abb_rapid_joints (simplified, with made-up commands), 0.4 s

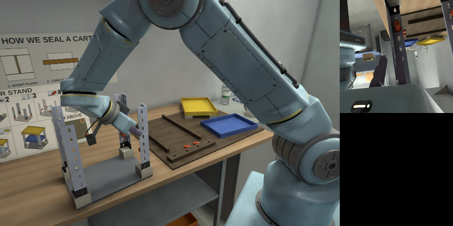R joints -37 39 -22 99 -47 87 112, 504 66 192, -24 -66 -71, 94 -33 -1, 21. Torso joints 579. Base. Camera 90 480 480, 52 -77 -38, -83 -56 -1
MoveAbsJ [-36.7,39.3,-22.3,99.5,-47.2,86.5,111.7], v10, fine, tool0;
g_MoveTo 21.0;
Set_torso [578.6];
Set_base [0.0,0.0,0.0];

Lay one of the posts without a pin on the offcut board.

MoveAbsJ [-34.5,35.2,-20.4,89.0,-48.1,96.8,93.1], v200, fine, tool0;
